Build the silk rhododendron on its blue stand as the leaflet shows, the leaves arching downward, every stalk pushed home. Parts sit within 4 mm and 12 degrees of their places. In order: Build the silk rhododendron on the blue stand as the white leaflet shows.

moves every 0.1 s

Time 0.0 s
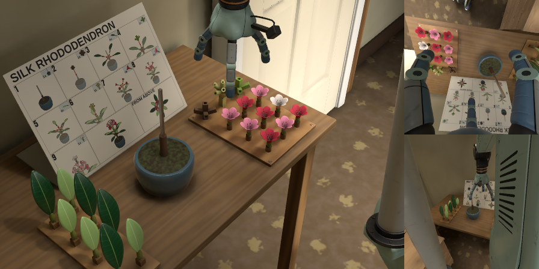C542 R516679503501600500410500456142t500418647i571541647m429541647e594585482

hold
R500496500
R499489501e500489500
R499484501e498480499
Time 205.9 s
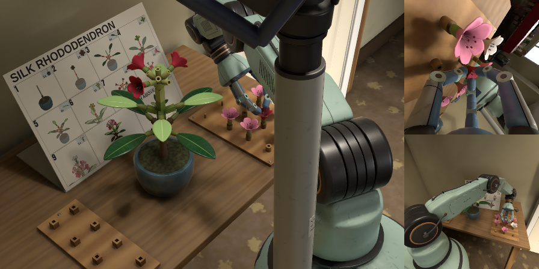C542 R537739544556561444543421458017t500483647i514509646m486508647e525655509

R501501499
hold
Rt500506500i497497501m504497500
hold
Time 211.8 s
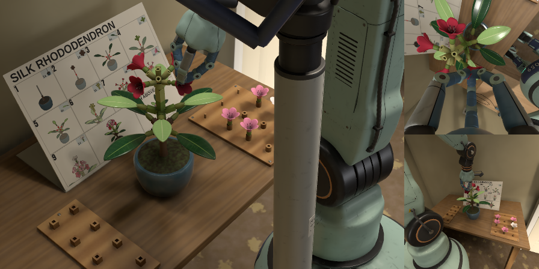C542 R492672486468595501562522425000t500489646i505503646m494503646e554571421

hold
hold
hold
R498502502500499501500
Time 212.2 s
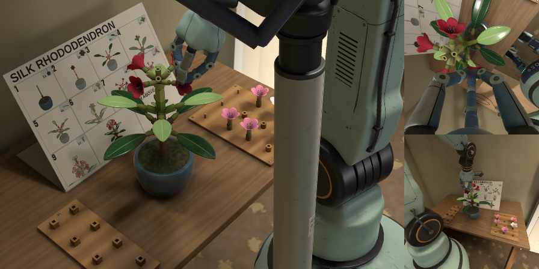C542 R492672486468595501562522425000t500489646i505503646m494503646e554571421

R496504504501498501500
R495505504501499502500
R496504504502500502500
hold
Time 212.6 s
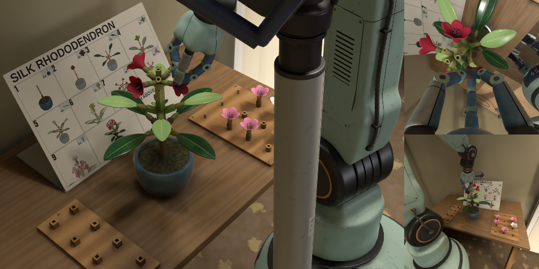C542 R491673488466594503563525426000t500490646i505503646m495503646e553571423

Rt500508496i489494493m511493493
R499501500500500501500t500503499i496498498m504497498
Rt500499500i501500500m499500500
Rt500497500i503501500m497501500
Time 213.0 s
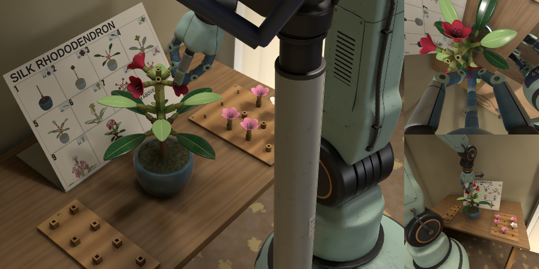C542 R490673488465593503562526426001t500489646i506504646m494504647e553571422

Rt500495500i504502500m496502500
Rt500482500i515508500m484508500
Ri519510500m481510500
Rt500491500i519510500m482510499
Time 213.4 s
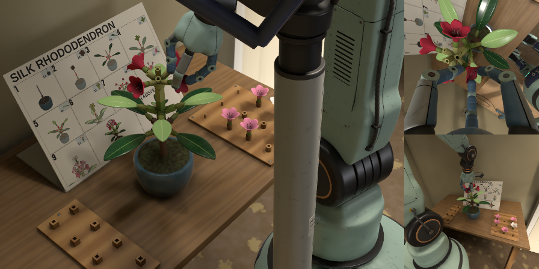C542 R490673488465594503562526426034t500472646i520512646m479512647e553571423

Rt500499500
Ri502501500m498501500
Ri497498501m503498501
hold
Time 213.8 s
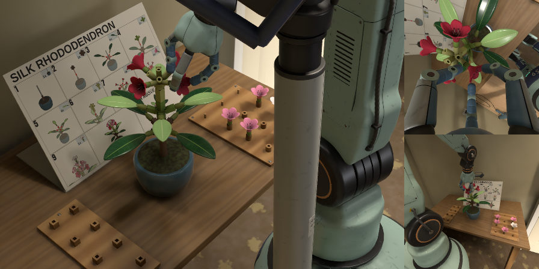C542 R490673488465594503562526426041t500473647i525515646m475515647e553571423

hold
hold
hold
hold
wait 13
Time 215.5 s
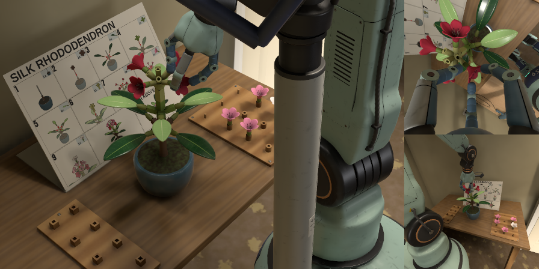C542 R490673488465594503562526426039t500473647i524514647m476514647e553571423

R502496500t500499500i501500500m499501500
R503491500
R502487503
R500485505
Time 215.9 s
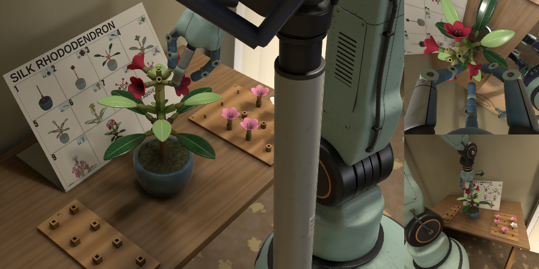C542 R491670488465593503562526426040t500472647i525514647m476514647e554571421

R501484506500499499500
R505486507499498499500t500506500i494497500m505496500
R510492514499494499500t500503500i497499499m502498499
R515501524498491499500t500505498i492496497m507496497
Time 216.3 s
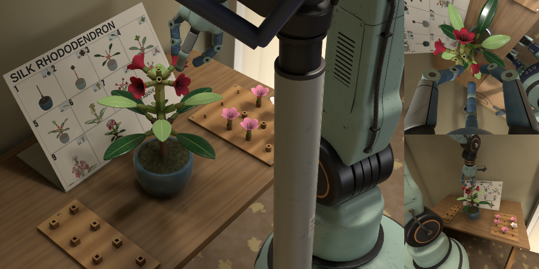C542 R493664492465594501566525429034t500475647i522512647m478512647e553571422

R520513534497487499500t500505500i495497500m505498500
R524523541497484501500i497498501m503499501
R527529542497483503500i498499501m502499501
R531532540498483504500t500502500i499500500
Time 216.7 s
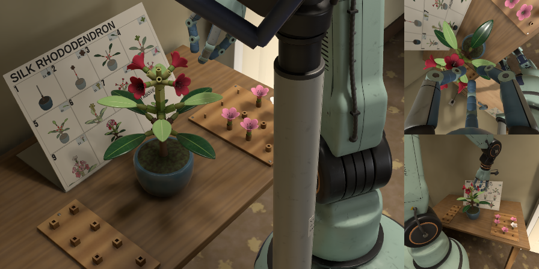C542 R503673508465593488580523444024t500480647i517510647m482511646e546574441

R534534537499485506500t500505498i493496497m506496497
R536535534499485508500t500502500i498499500m502498500
R538536531501486509500t500503499i495497498m504497498
R541537528502487511500t500500501i501501501m499500501
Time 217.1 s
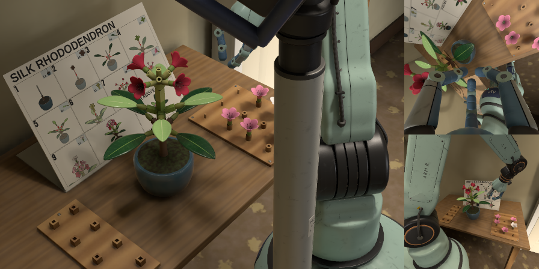C542 R519688523458588478587532463016t500483646i513508646m486508645e548583466

R542537524503488512500t500503499i496498499m503498499
R544537521504488513500t500499500i502501501m498502501
R546538518506489514500t500499500i502501501m499501501
R547539514507491515500t500498501
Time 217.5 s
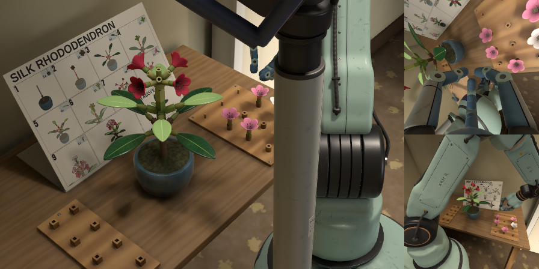C542 R537704533445579474584551480016t500484646i513508646m486508646e559596485

R546539509509492515500
R546540506511493515500
R545542502512494515500
R540543498513495515500
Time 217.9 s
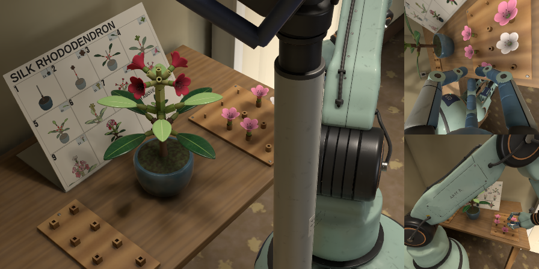C542 R557721536430568478570571498018t500483646i514508646m485509646e577613497

R527541494512496512500
R513535493510498508500
R502523495506499504500
R497512497
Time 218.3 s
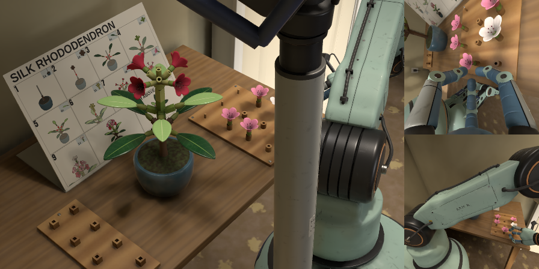C542 R564735533422560484559580511018t500483646i514508646m485509646e588626501

R497504499
R499501499500500500500
hold
R500500500
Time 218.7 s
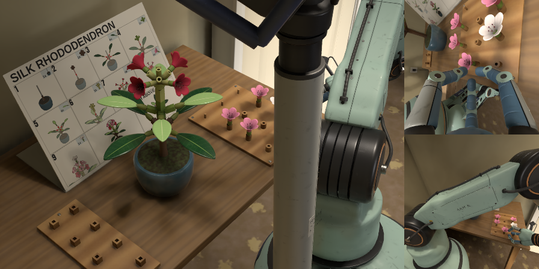C542 R563736533422560484559580511018t500483646i514508646m485509646e588627501

hold
hold
R494503500500499500500
R489506499500498501500
R488508498500498501500
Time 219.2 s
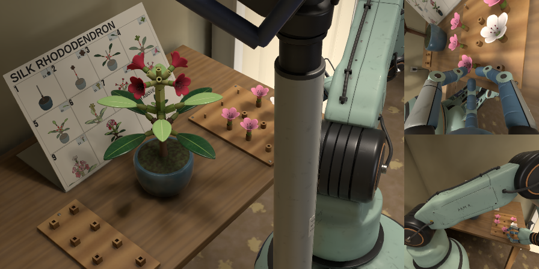C542 R560738533422559482558580513018t500483646i514508646m485509646e586627502

R490508498
R492505498
R494502499
R497500500
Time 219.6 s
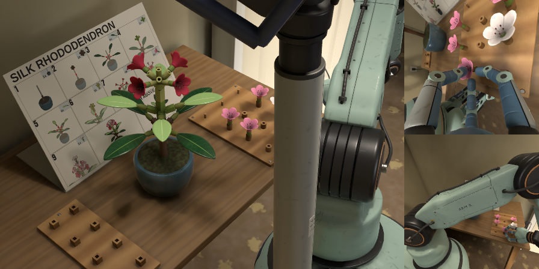C542 R557740532422559482558580513018t500483646i514508646m485509646e584629503

hold
hold
Rt500505500i496498500m504498500
hold
Rt500505500i496497500m504498500
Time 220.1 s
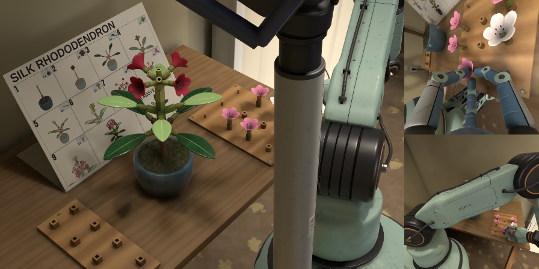C542 R557740532422559482558580513012t500486647i512507647m488507646e584628503

Rt500505500i496497500m504498500
Rt500505500i496497500m504498500
Rt500505500i496498500m504498500
Rt500500499i499500500m502498500
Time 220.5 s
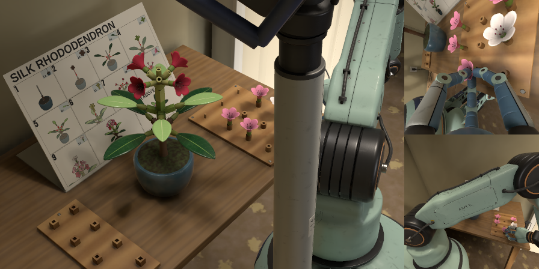C542 R557740532422559482558580513004t500491647i509505647m491506647e584628503

Rt500505497i494497496m505496497
Rt500509495i489493493m510493493
Rt500513493i486491490m514492490
Ri487491491m513492491
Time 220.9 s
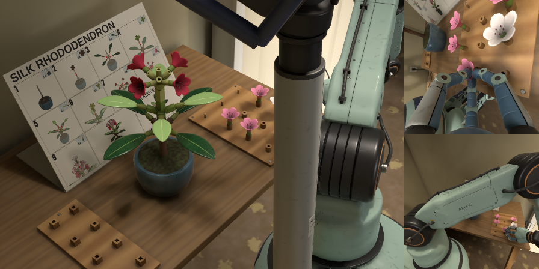C542 R557740532422559482558580513000t500492646i506505646m494505645e584628503

Rm511492492
hold
Ri488490492
hold
R500499500
R500493500
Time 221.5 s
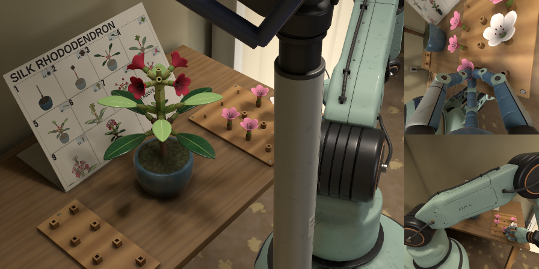C542 R557740532422559482558580513000t500492646i506504646m494505645e584628503

R500486500
R500482500
R497480500500499499500
R488471499501496498500i489489492
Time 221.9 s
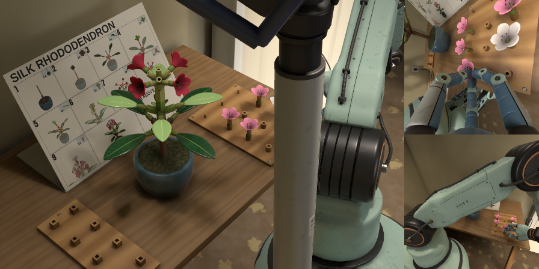C542 R557734532422560482558580513000t500492646i506504646m494505645e583622501

R477460497503493496500
R467453494504491494500
R462452491505489494500
R459452487506488493500i489489491m510491493
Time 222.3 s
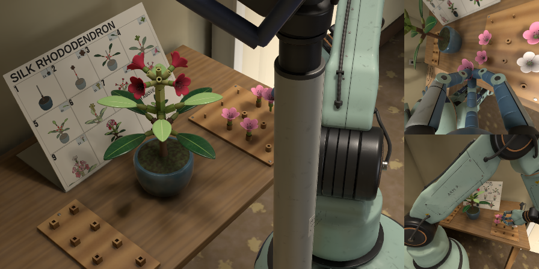C542 R546716530429566477562575523000t500492646i506504646m494505645e569604492

R458453483506488493500
R458454479507487494500
R459456477508487494500
R460456474509488494500
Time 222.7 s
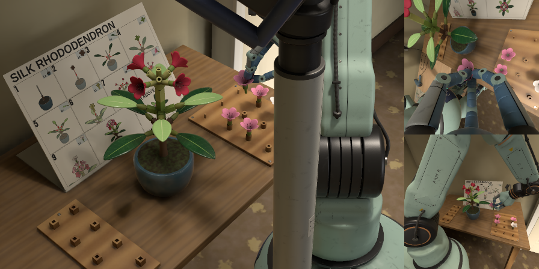C542 R526694521443577473563563546000t500492646i506504646m494504645e554587474

R462456472511488495500
R462457471512487496500
R462458470512487496500i490488492
R461459468514486497500
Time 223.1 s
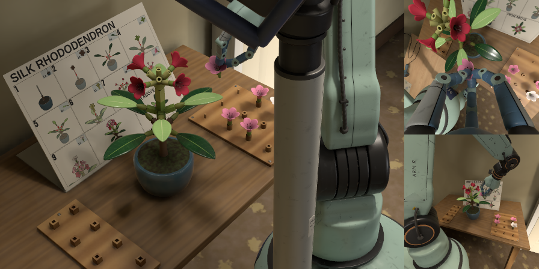C542 R510676508454586478557548567000t500491646i506504646m494504645e547576449

R461462465514485498500
R461468462514484498500
R461475461513484498500
R464484464511484499500m509491493
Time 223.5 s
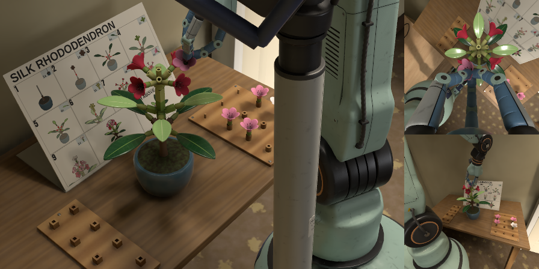C542 R495663494461591487543531585000t500491646i506504646m494504645e550571426

R469493470508486499500
R475502481506489500500
R483508492504492501500
R491510501
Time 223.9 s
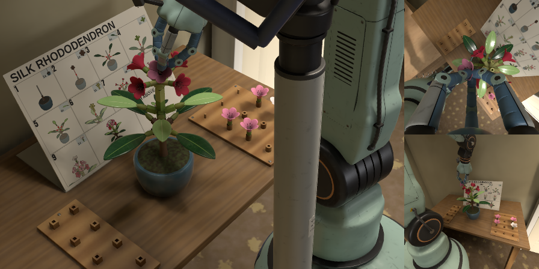C542 R482662483464593492525518595000t500491646i506504646m494504645e553571423

R497508505500499500500
R500504504
Ri491488492m508492494
hold
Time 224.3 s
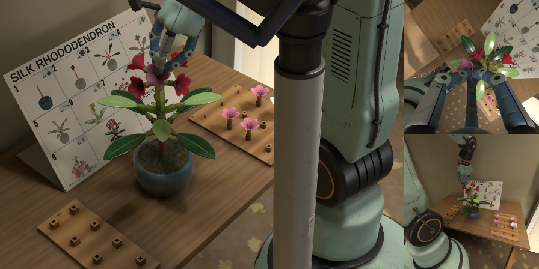C542 R482664484464593491524518595000t500491646i506504646m494504645e551571425

hold
hold
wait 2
R501503503498499501500
R502505507497498502500
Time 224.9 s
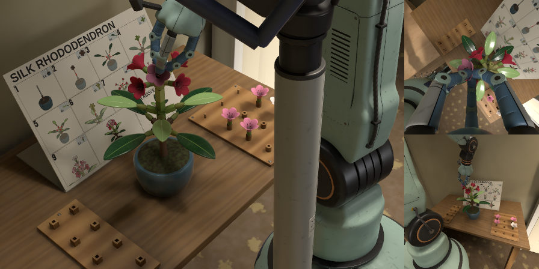C542 R482665485463592489523520595000t500491646i507503646m494504645e551571426

R501506508498498502500
R500505506499499501500
R500503503
hold
